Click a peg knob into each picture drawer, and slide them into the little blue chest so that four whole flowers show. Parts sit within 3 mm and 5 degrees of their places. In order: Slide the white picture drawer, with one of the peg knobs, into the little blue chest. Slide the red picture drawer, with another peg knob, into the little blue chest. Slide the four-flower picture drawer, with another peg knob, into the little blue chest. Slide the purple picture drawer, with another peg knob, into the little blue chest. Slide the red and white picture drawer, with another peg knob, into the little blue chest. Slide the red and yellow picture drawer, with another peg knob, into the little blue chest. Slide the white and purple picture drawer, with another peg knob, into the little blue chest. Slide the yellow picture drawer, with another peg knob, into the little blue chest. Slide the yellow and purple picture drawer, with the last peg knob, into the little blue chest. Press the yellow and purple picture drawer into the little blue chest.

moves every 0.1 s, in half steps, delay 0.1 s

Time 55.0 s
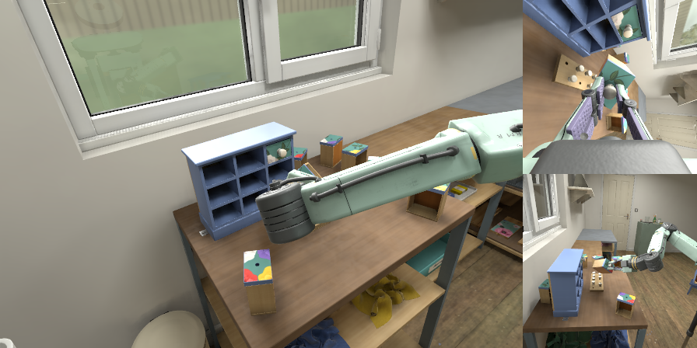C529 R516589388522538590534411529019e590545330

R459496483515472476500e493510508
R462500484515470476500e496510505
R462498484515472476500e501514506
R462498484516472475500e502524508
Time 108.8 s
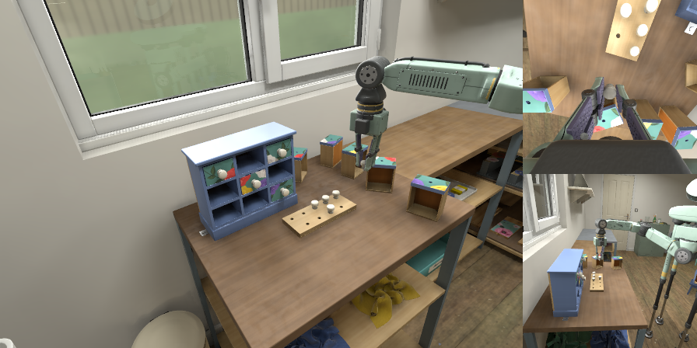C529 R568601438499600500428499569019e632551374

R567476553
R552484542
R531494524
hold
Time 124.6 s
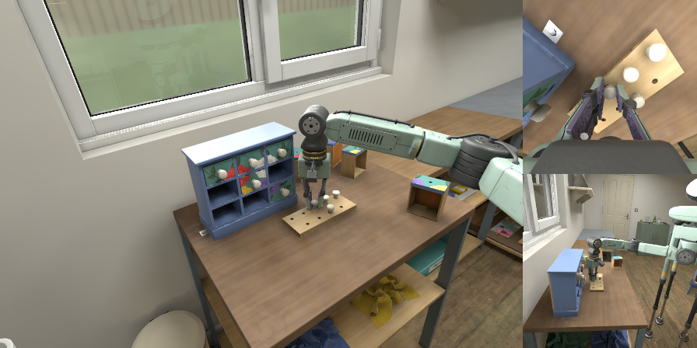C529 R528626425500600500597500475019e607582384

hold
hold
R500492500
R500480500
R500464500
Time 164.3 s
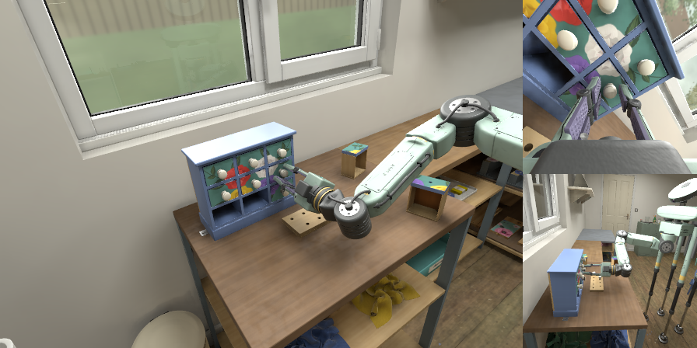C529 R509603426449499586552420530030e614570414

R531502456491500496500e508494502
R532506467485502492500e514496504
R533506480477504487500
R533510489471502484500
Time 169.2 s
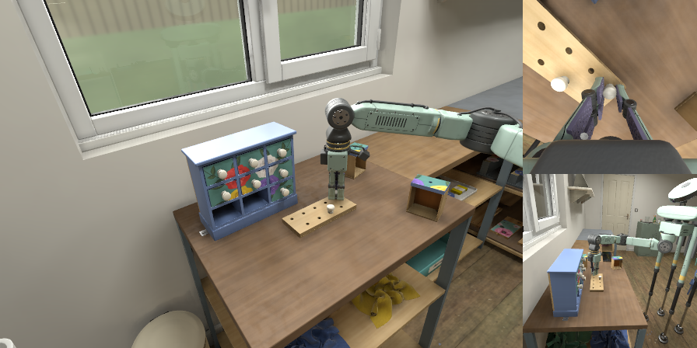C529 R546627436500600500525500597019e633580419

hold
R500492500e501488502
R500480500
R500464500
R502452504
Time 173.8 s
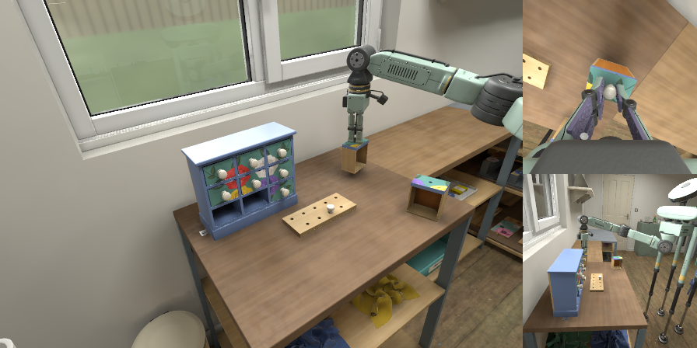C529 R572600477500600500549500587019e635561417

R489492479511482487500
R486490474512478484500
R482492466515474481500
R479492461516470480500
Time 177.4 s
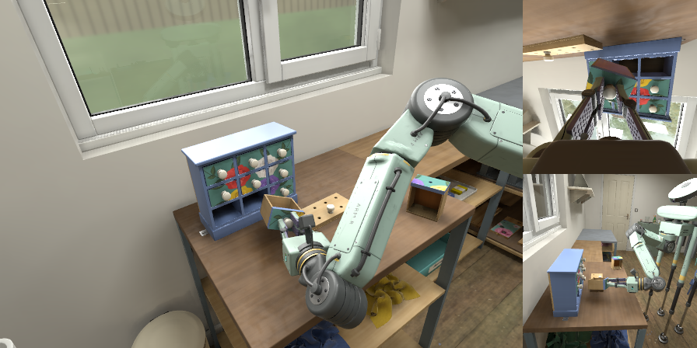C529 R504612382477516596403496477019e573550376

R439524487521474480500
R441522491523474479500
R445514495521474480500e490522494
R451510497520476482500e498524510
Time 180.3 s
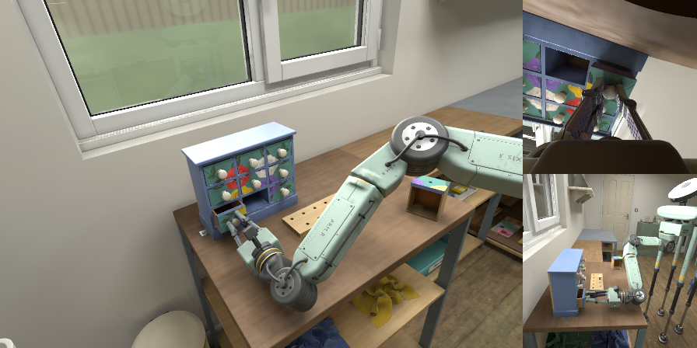C529 R473618398450500587417529452019e570567380

R481500533
R487500523
R491500514e505514509
R495500507e504512507
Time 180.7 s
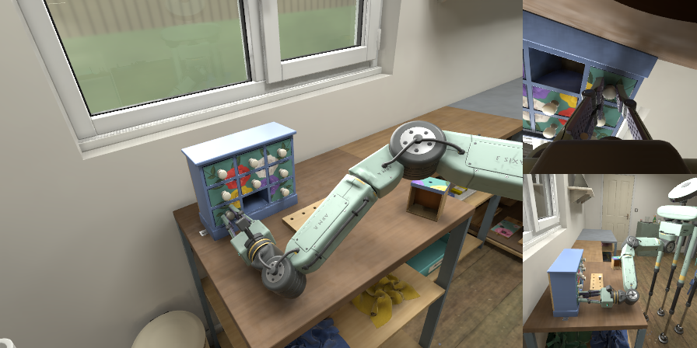C529 R469618404449500586418529452019e571571382

hold
hold
R497500506500500500514
R497500506500500500511
hold
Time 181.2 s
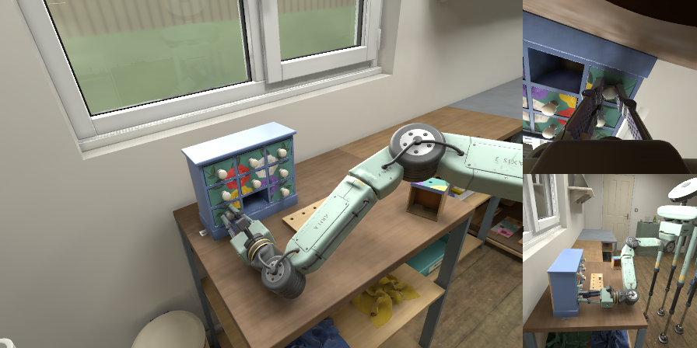C529 R469618405450500586417529452021e571572382

hold
hold
hold
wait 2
R508500489
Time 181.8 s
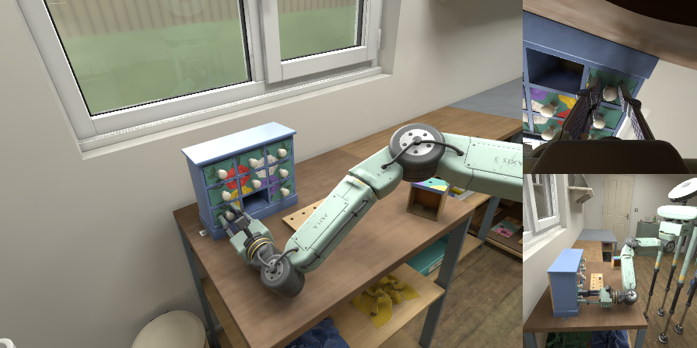C529 R469618405449500586418529452030e571572382

R515500476
R524500460
R529498453
R535498459494500497500
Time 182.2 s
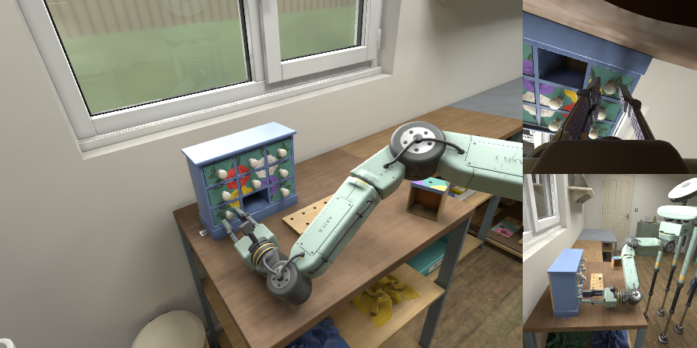C529 R473618398449500586418529451030e572571383

R539498470485500492500
R546498484476502485500e528462528
R551498493471502484500
R554496503467502481500
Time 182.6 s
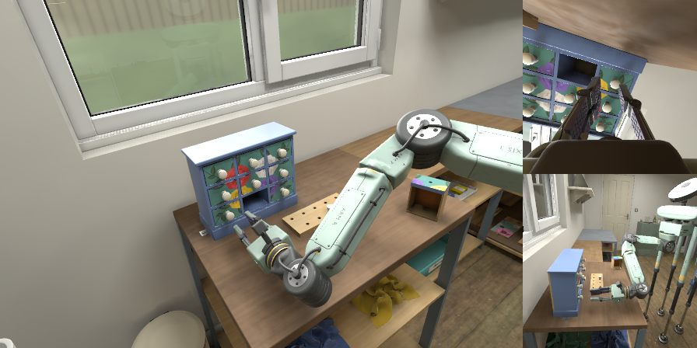C529 R481618394450514585420529448030e575567386

R557498508465502480500
R559496516464502479500
R559496521464502479500
R561496524465500480500
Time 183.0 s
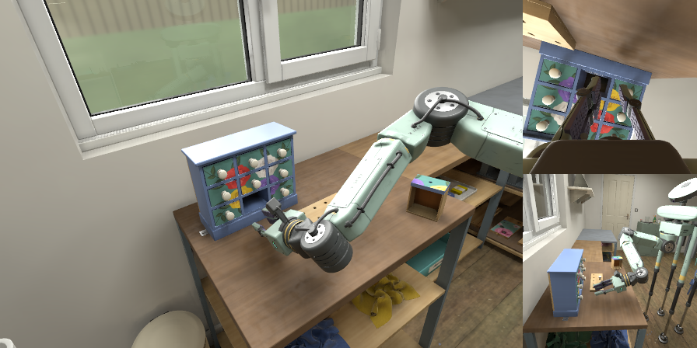C529 R492617396454541579423526442030e586559396

R562496528465500480500
R564496531464502479500e578476540
R562496531464502479500
R563496532464500479500
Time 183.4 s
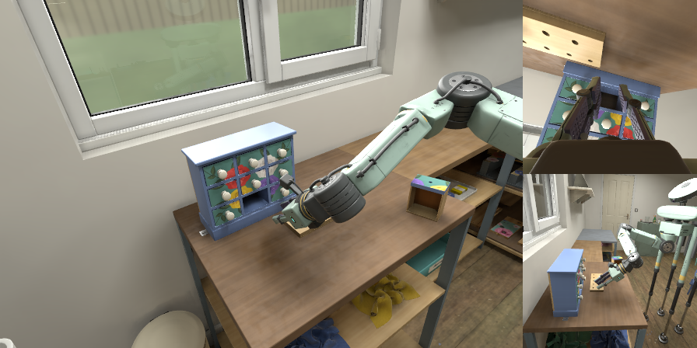C529 R505616401462565566426522436030e602554405

R563498532465500480500
R563498532465500480500
R561498533464502479500
R558498532464502479500
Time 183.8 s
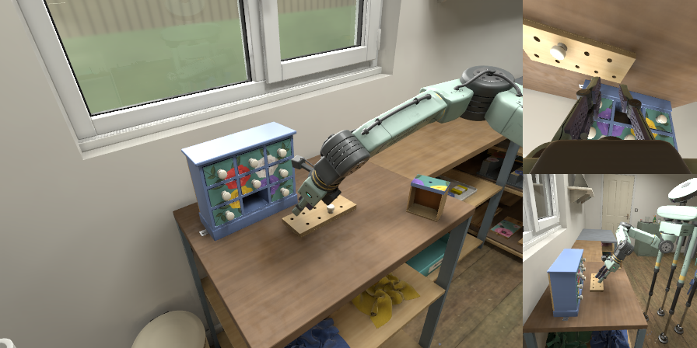C529 R518616408473584547429515431030e617554411

R554500530465500480500e543508513
R552500529466500479500
R546498527466502479500
R543500525466502479500
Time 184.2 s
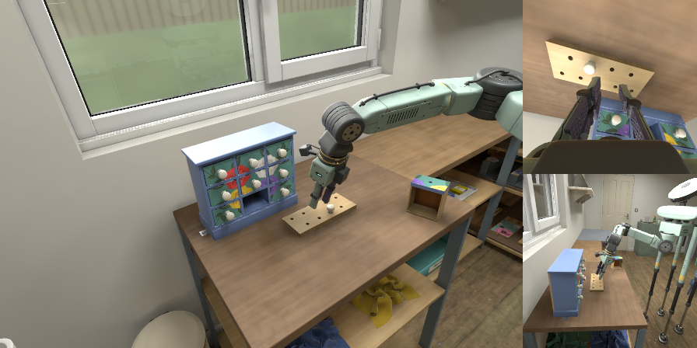C529 R530615414486596524430508429030e627556415

R538502520470500482500
R532500517474500485500
R523500513478500489500
R513500507487500493500
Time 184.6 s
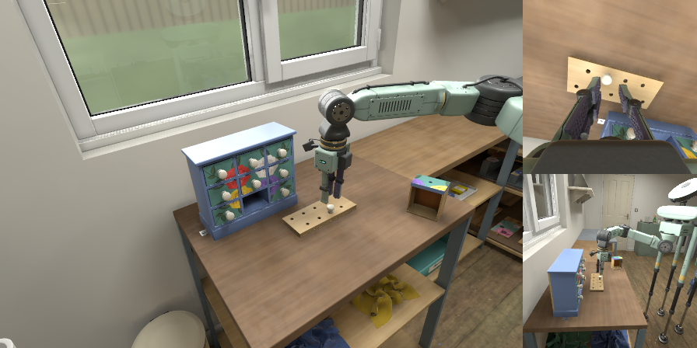C529 R537615418497600504430501428030e629560416

hold
hold
hold
hold
hold
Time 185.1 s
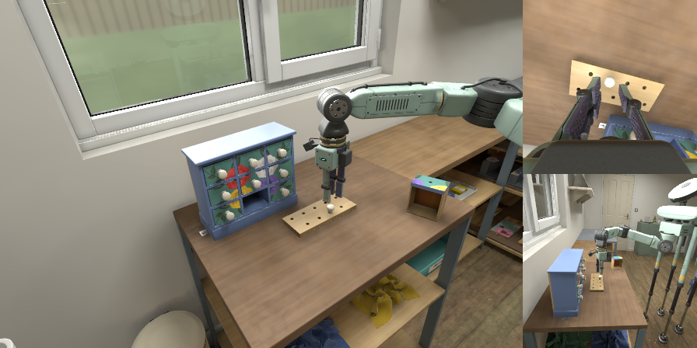C529 R538615418499600500430500428030e629561416

R501514502
R501528502501500497500e498506501
R501538502e501510502
R499538498e499514503
R500536500e502518504
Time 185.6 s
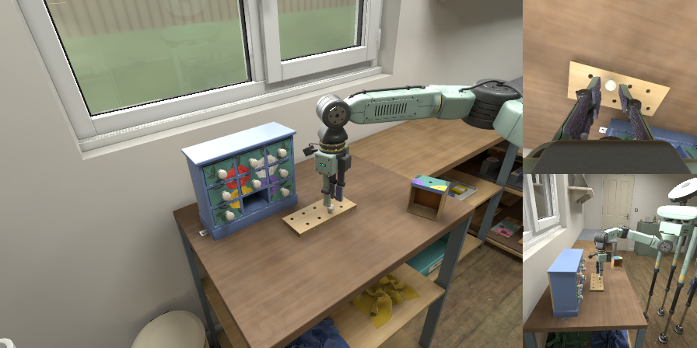C529 R538620419501600500430501428030e628562416

R500528500e504514503
R500518500
R500510500
R500504500
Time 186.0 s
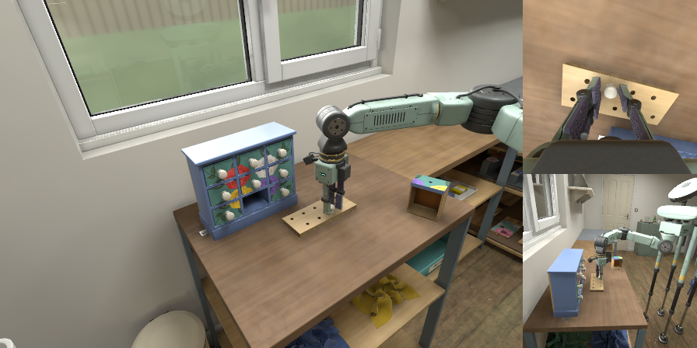C529 R538626418501600500430501428030e628565417

hold
R500500500500500500470
hold
hold
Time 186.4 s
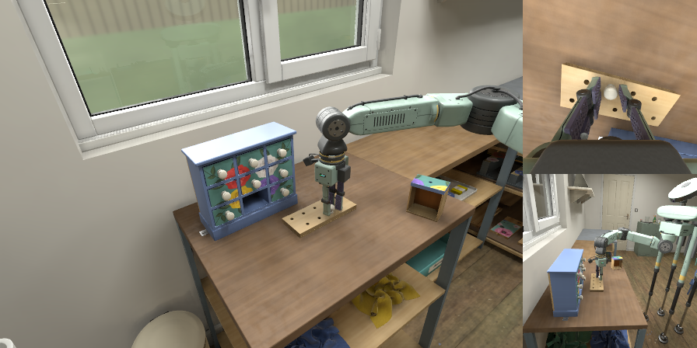C529 R538627419501600500430501428027e628566417

hold
hold
hold
hold
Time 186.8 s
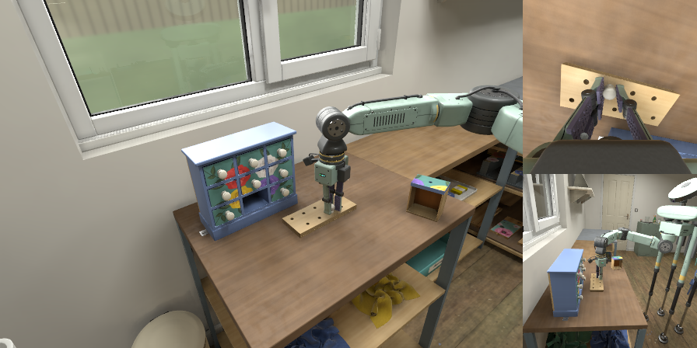C529 R538627419501600500430501428019e628566417

hold
hold
hold
R500492500
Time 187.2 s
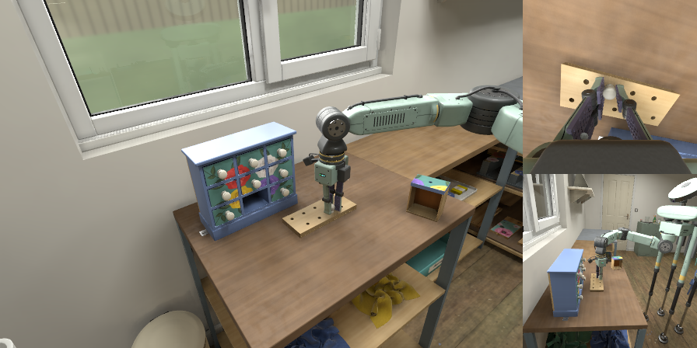C529 R538627419501600500430501428019e628566417

R500480500
R500464500
R504454498
R521448498e521470498
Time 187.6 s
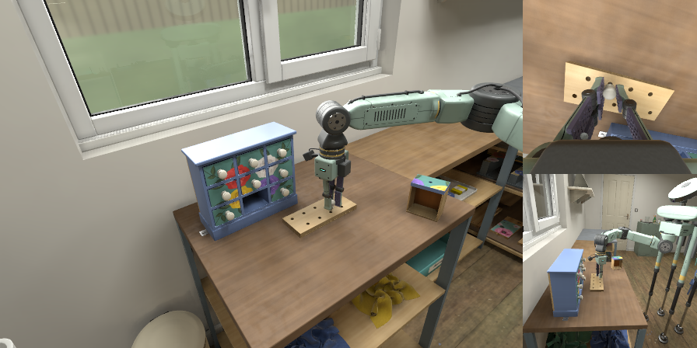C529 R538621418501600500430501428019e628564417

R544450497e543468500
R568450495e566472501
R584452496e581474500
R596454494e593476496
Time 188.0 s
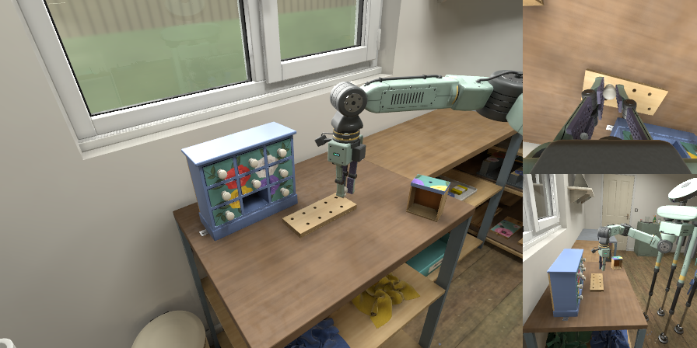C529 R549611418500600501430501428019e636558417

R604456492e600480492
R611462491e606486486
R612466492e605488480
R613470494e606492473
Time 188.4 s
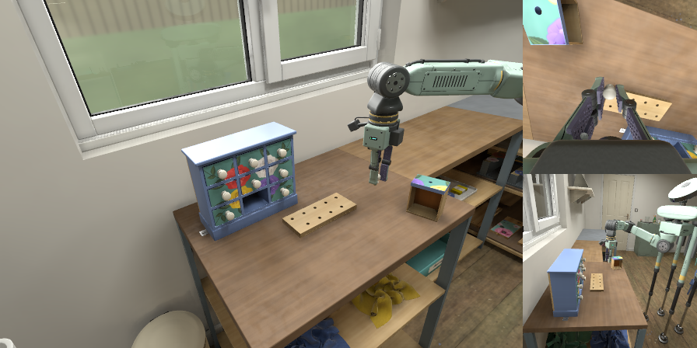C529 R570603416500600501430501428019e657554415

R610472493e603494468
R601476494
R592482494
R577488495
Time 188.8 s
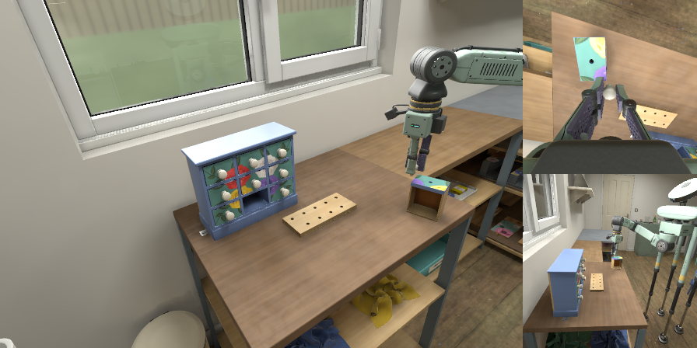C529 R592597415500600501430501428019e678553409

R560492497e554506473
R536496499e532502483
Re512500493
hold
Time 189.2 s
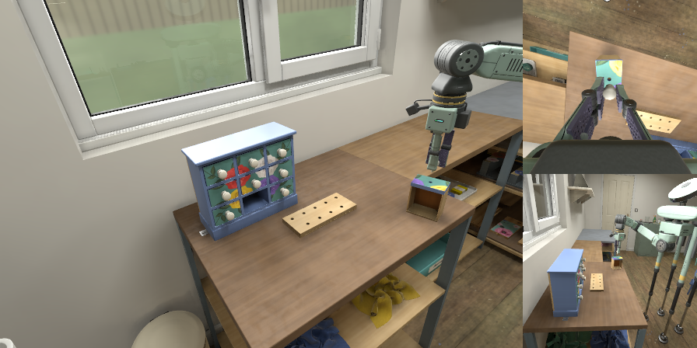C529 R602595414500600500430501428019e689555403

hold
hold
R502510499501502502500
R503522501
R503530501498502501500
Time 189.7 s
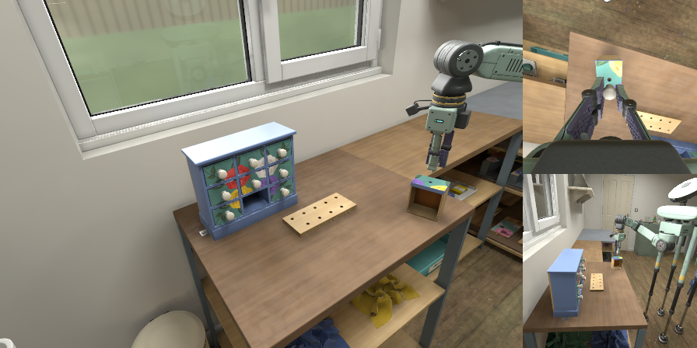C529 R602596414500600500430501429019e690555403

R500530500e505514502
R500526500500500500500e504508500
R500522500e504506500
R500518500
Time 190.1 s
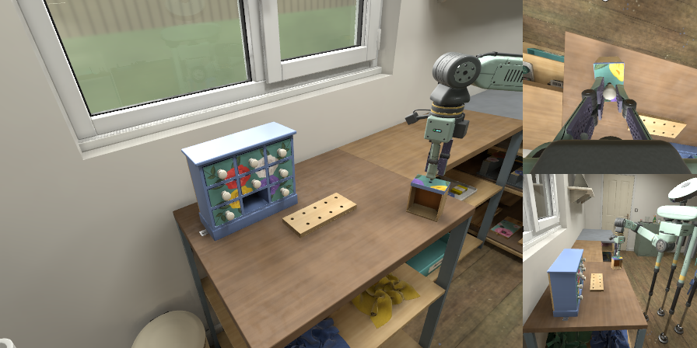C529 R603602414500600500429500429019e691558403

R500518500
R500516500
R500514500
hold
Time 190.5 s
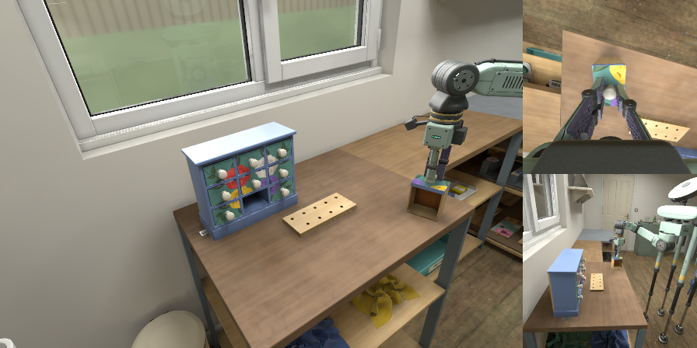C529 R603606414500600500429500429019e691560404

hold
R500502500
R500494500
R502484499
R502476499
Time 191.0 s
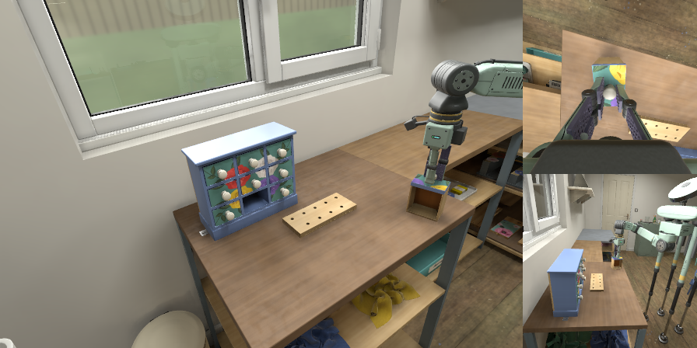C529 R603605414500600500429500429019e691560404

R500474500e498482496
R498476501
R500484500
R500494500
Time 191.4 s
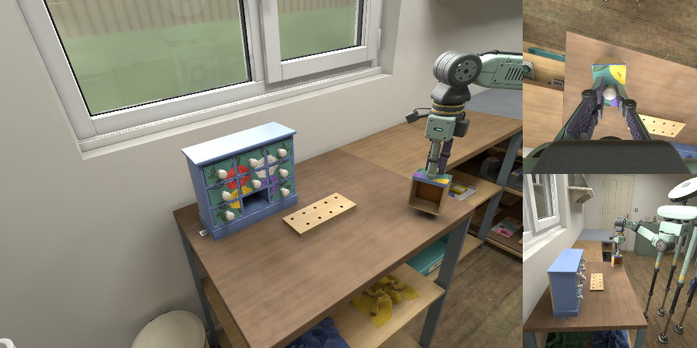C529 R603600414500600500430500429019e691557403

hold
hold
R492494498501506506500
R481490494500510513500
R470488491501516520500
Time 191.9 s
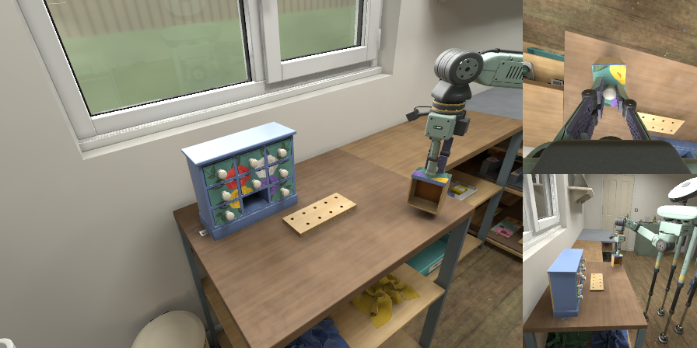C529 R601599414496600501427497432019e691557403

R463490490502518524500
R458492489502520526500e512512496
R452492487504524529500e513514495
R447492485504526532500e512516496
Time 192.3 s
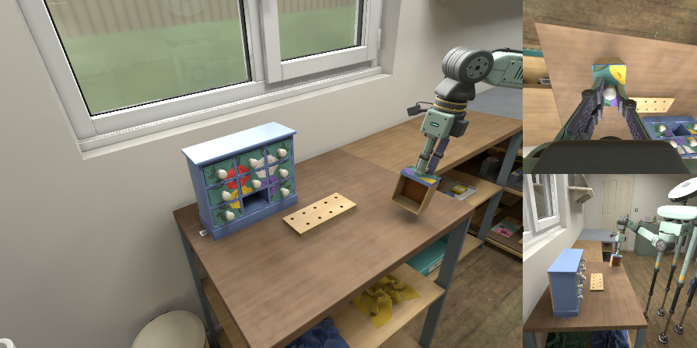C529 R592597411478598505419485443019e693560403

R442494485504526532500e504514500
R441496484503524530500e497512504
R438498481504524532500e496512505
R432498479503524535500
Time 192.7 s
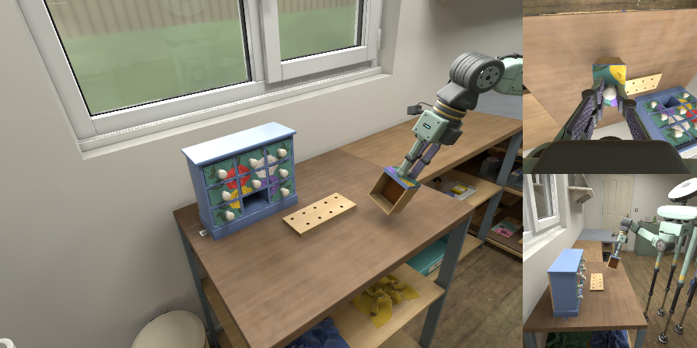C529 R582596408461592512416470456019e693562403

R432500479504524532500
R431502480504526532500
R431506480504526532500
R431508480504524532500
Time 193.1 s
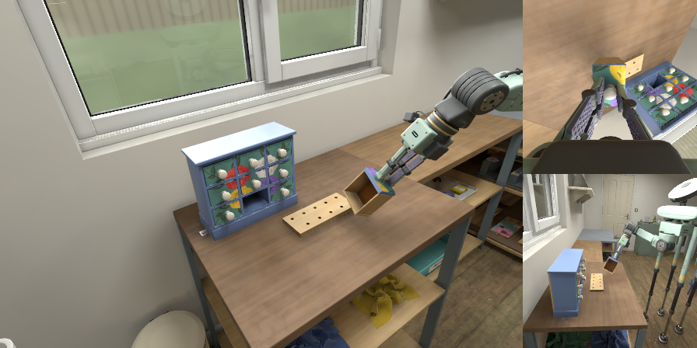C529 R567597405445580523418452470019e690564406

R430510479504524532500
R430512479504524532500
R427514478504526532500e421518535
R428516480504526532500e408530536
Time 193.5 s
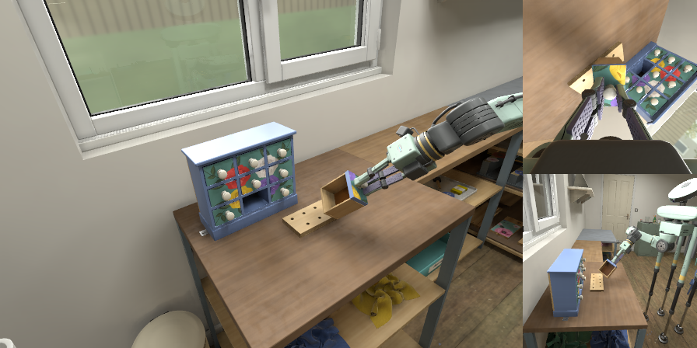C529 R551599400432564537428433484019e675568413

R427518478504526532500e394540534
R430522479504526532500
R429524481504526532500
R432524482503524530500
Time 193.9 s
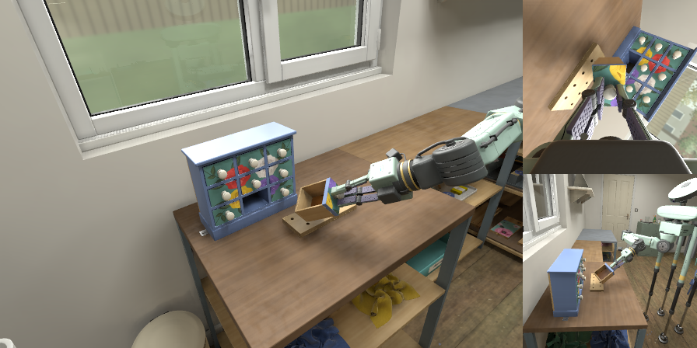C529 R538603396428549549441420493019e658575418

R432526484504524529500
R435528485505526531500
R436528487504526532500
R439530487504526532500
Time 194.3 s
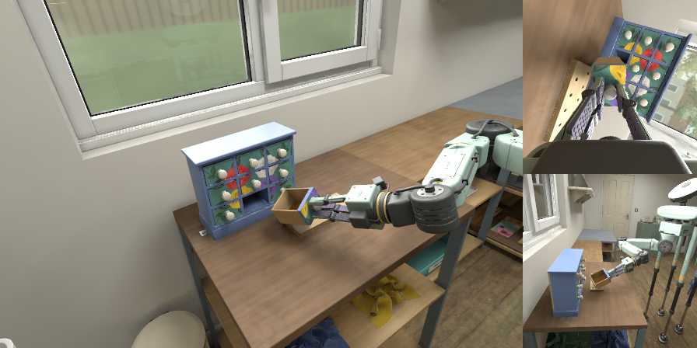C529 R524608393429532563460409500019e635587419

R441530491505526531500
R447528494505526531500e407546461
R450526495503526530500e414542458
R456522499503524528500
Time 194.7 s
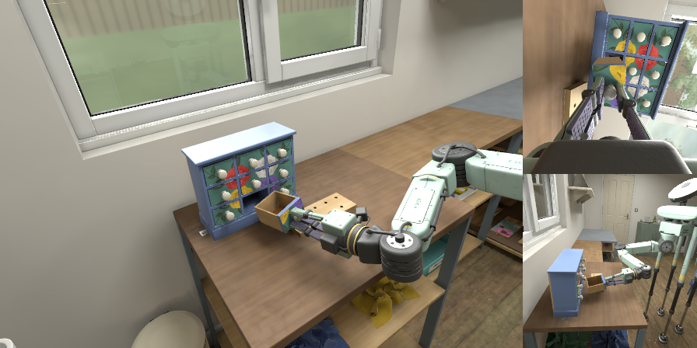C529 R512614391437514576482402503019e614598412

R461518498502522526500
R469514501503518523500
R477510499503512519500
R488504499503506510500
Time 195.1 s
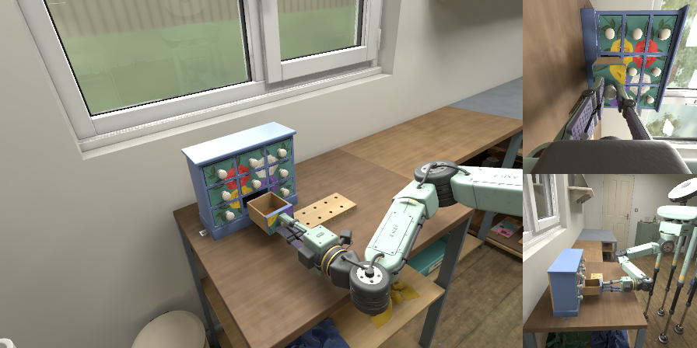C529 R504617391447502585500400502019e601606404

R496502500
hold
hold
hold
hold
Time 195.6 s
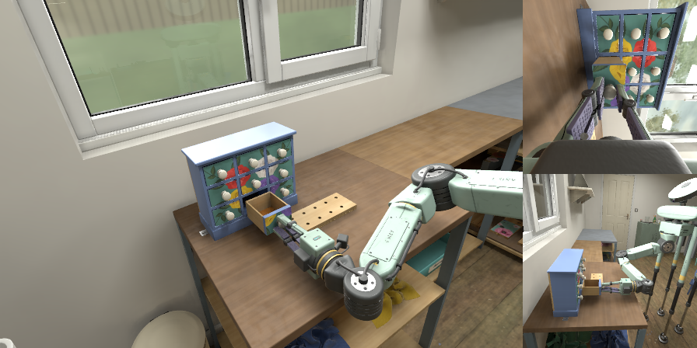C529 R503618391448500586502400502019e598607402

R499500503
R496500509503502501500
R493500513
R491500516
R491498516
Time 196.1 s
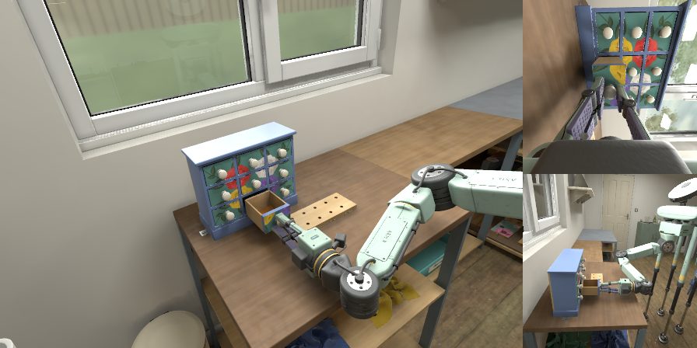C529 R502618393449499586503400501019e598607402

R491498516
R494500510
hold
hold
